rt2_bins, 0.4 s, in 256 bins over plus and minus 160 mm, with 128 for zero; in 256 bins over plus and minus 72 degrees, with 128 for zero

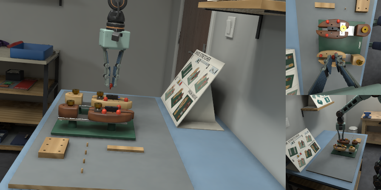R 541 147 966, 0 -1 -100, -95 -32 0, 13. Base. Camera 546 -1031 1229, 9 96 -25, 99 -7 10

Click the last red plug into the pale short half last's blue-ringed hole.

0 149 170 110 128 129 116 255 128 128 128
